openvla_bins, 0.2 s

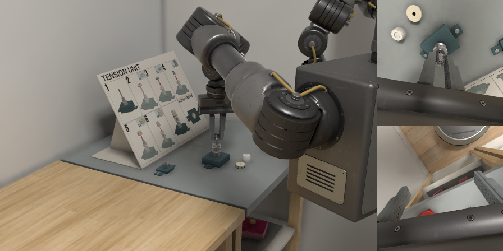R 342 -17 1409, 14 94 31, -74 31 -61, 110. L 83 28 1586, -1 94 33, -99 4 -14, 16. Camera 637, 1 -94 -33

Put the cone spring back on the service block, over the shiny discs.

128 128 128 128 128 128 255 128 130 129 128 128 128 31
